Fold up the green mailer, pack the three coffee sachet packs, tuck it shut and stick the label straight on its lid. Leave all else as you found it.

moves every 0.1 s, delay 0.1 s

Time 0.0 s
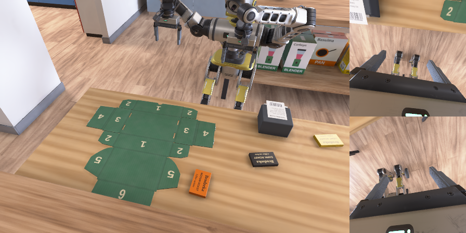C543 R489627527500600500407500537110e479584597 L566628471500600500407500537110e634586491

hold
R500498500 L500498500
R500493500e500493500 L500493500e500493500
R500486500e500485500 L500486500e500485500
R500480500e500480500 L500479500e500480500
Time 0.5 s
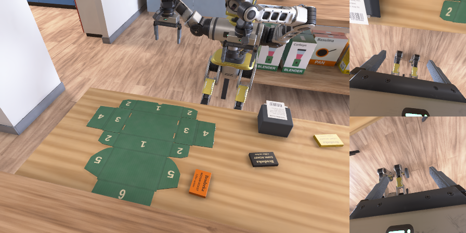C543 R489623526500600500407500537110e479581597 L566624471500600500407500537110e634583491

R500475500e501478500 L500475500e499478501
R500475500e501478500 L500476500e499478501
R500479500e500479500 L500479500e500480500
R500479500e500479500 L500479500e500480500
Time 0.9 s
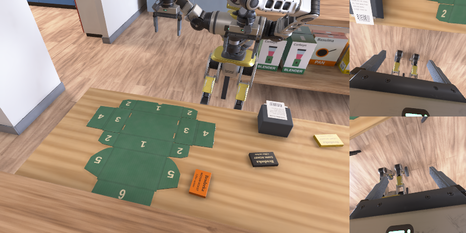C543 R489613527500600500407500537110e480571597 L566614471500600500407500537110e634573491

R500479500e500480500 L500479500e500479500
R501480500e500480500 L500480500e500480500
R500481500e500480500 L500480500e500480500
R500480500e500480500 L500480500e500480500
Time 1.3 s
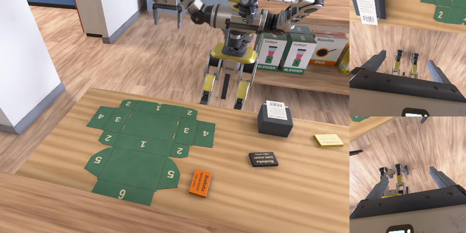C543 R489604527500600500407500537110e480562597 L566605471500600500407500537110e634564491

R500481500e500480500 L500481500e500480500
R500481500e500480500 L500481500e500480500
R500483500e499481500 L500483500e501481499
R500488500e498484500 L500488500e502483498
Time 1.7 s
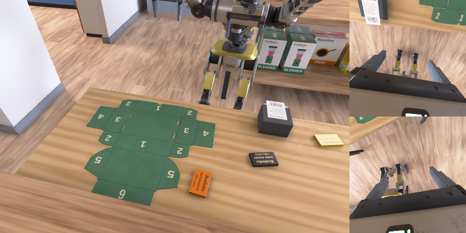C543 R489595527500600500407500537110e480553597 L566596471500600500407500537110e634556491

hold
hold
hold
hold
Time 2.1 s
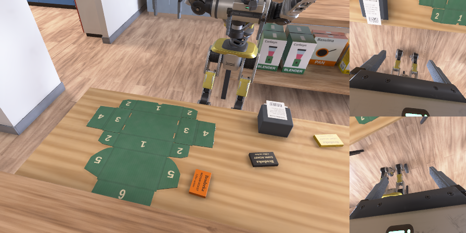C543 R489594527500600500407500537110e479551597 L566595471500600500407500537110e634554491

hold
R500499500
B501500494
B502500483
B503500470
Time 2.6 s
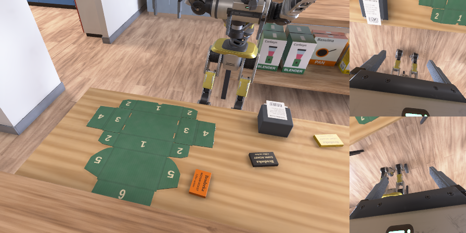C543 R488594528500600500408500539110e479551599 L564595471500600500408500539110e632554490

R499500501 L499500501 B504500459
B505500449
L499500500 B506500440
L499499500 B507499433
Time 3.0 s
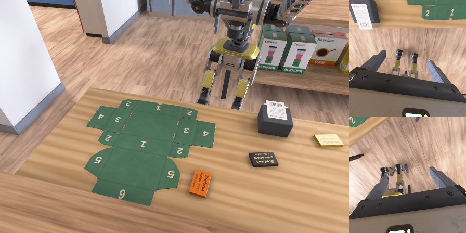C543 R481594541500600500414500550110e482551614 L549595474500600500414500550110e617554483

B507499428
R499500501 L499500501 B507499425
B507500424
B508500425
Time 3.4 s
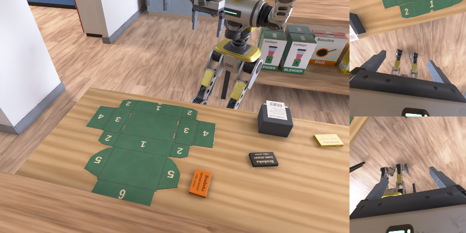C543 R473594567500600500429500570110e491552636 L522595485500600500429500570110e592554477

B508500429
B507499434
B506499440
B505500448
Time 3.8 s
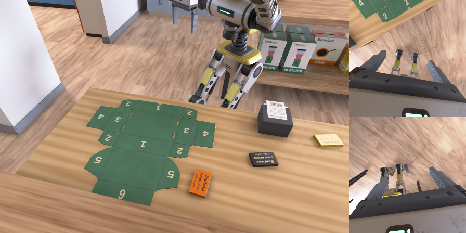C543 R471594589500600500445500583110e503552652 L502595499500600500445500584110e569554477

L501500499 B504500459
R501500498 B503500470
B502500482
R500500499 B501500493
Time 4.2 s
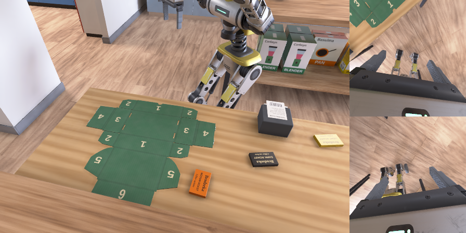C543 R471594599500600500453500589110e510551659 L494595507500600500454500589110e558554478

L501500499 B506500499
B517500501
B529500501
L497501498 B539500500
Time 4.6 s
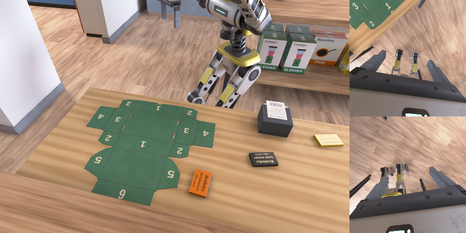C543 R468594597500600500453500589110e504551656 L490595505500600500454500589110e553554474

B548500500
B555500500
B560500501
B564500501
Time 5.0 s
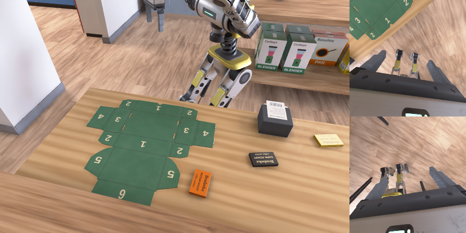C543 R448594587500600500453500588110e483551645 L470595494500600500453500589110e532554463

B565500501
B564500500
B562500500
B557500501
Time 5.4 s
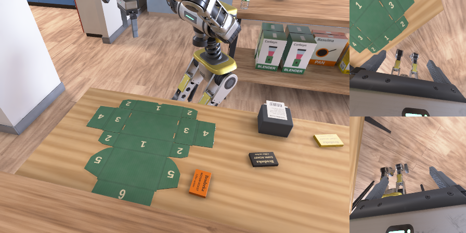C543 R419594571500600500453500588110e457551632 L442595479500600500453500588110e507554450

B550500501
B542500501
B533500500
B522500500
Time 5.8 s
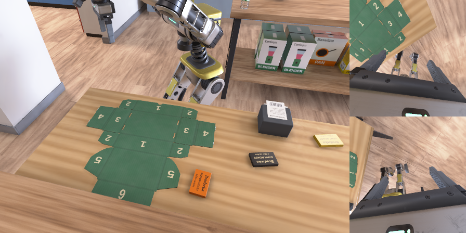C543 R403594563500600500453500588110e440551622 L426595470500600500453500588110e490554441

B511500500
B503500503
B501500512
B502500523
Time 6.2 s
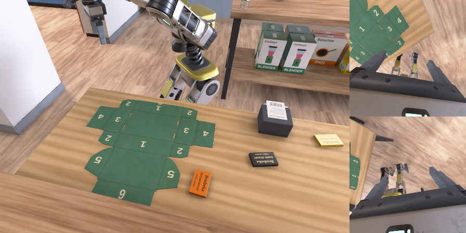C543 R400594560500600500452500588110e436551620 L423595468500600500452500588110e489554439

R499500498 B503500535
B505500545
L501500499 B506500554
R500500499 B507501562
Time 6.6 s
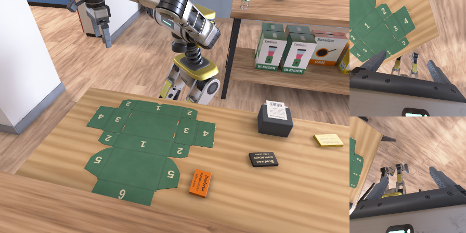C543 R396594543500600500441500580110e424551608 L432595455500600500441500581110e500554436

B507501569
B507500573
B508500575
R500500500 B508500576
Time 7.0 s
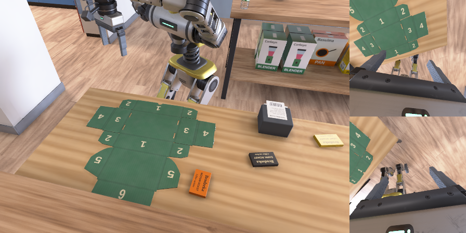C543 R395594518500600500426500568110e408551584 L447595439500600500426500568110e520554433

B508501576
L501500500 B507501573
B507501569
B506500562
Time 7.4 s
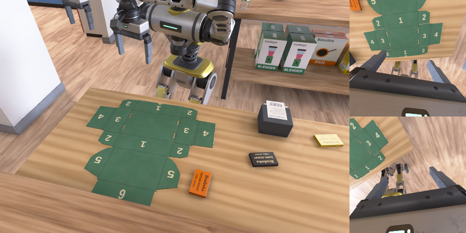C543 R400594486500600500412500547110e398551557 L471595423500600500412500547110e541554435

B505500554
R499500501 B504500545
B504500536
L499500500 B503500525
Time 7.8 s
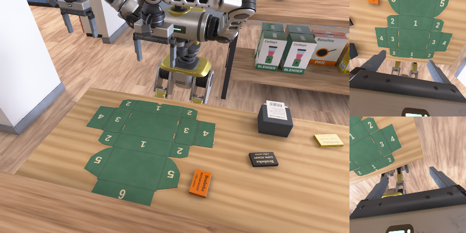C543 R407594470500600500406500534110e394551540 L486595417500600500406500534110e553554439

B501500513
R499500502 L498500501
L499499501
hold
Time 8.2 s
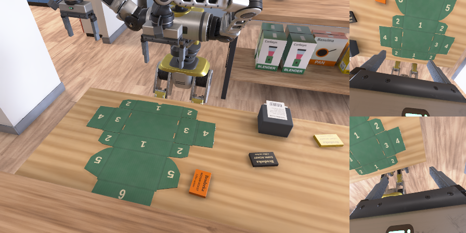C543 R408594467500600500405500531110e393551537 L488595417500600500405500532110e554554440

hold
hold
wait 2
R499500500
R497499501499501500500
